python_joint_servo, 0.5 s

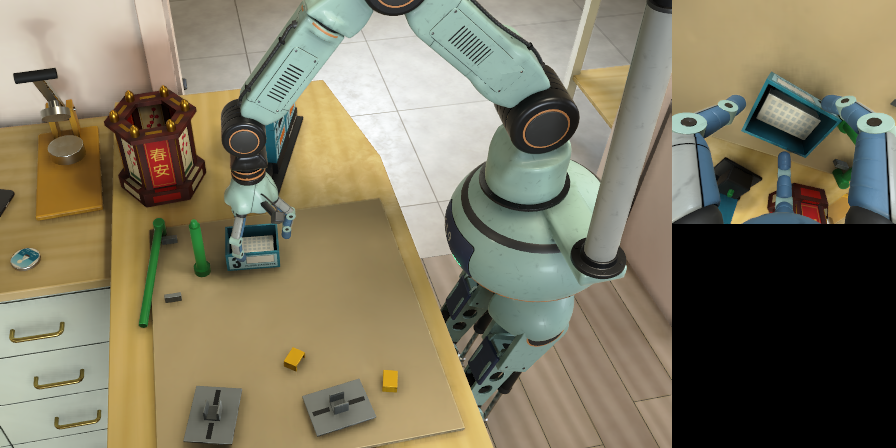R joints 3 35 105 0 36 1, 486 -27 69, -1 0 -100, 100 -8 -1, 95, tips 0 -56 146, 48 28 147, -48 28 147. Torso joints 316. Base. Camera 524 940 1046, -14 -70 -70, -98 19 1
arm.servo_j([0.055, 0.607, 1.837, 0.008, 0.628, 0.021])
arm.gripper.move(0.095)
arm.move_thumb(0.000, -0.056, 0.146)
arm.move_index(0.048, 0.028, 0.147)
arm.move_middle(-0.048, 0.028, 0.147)
torso.move(0.316)
base.move(0.000, 0.000, 0.000)

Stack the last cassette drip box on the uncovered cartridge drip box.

arm.servo_j([0.055, 0.637, 1.839, 0.008, 0.595, 0.021])
arm.gripper.move(0.096)
